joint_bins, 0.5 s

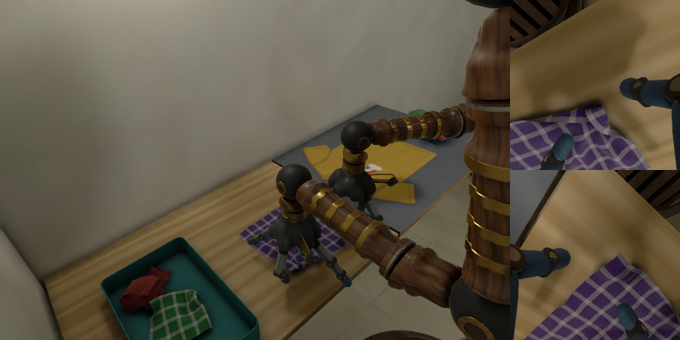R joints 63 27 -122 107 23 -92 -21, 401 -29 62, 0 0 -100, 10 99 0, 84, tips 0 -52 179, 146 0 157, 0 52 179, -139 0 164. L joints 5 -19 -8 113 -3 -94 -69, 394 204 44, 0 0 -100, -31 95 0, 85, tips 0 52 179, 145 0 158, 0 -52 178, -143 0 161. Torso joints 598. Base. Camera -43 625 778, 67 -48 -57, -63 -78 -8

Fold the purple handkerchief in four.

112 155 133 142 151 129 64 110 128 128 128 128 128 128 128 128 128 126 128 127 139 136 125 142 128 106 164 111 128 128 128 128 128 128 128 128 128 128 128 128 128 128 128 128
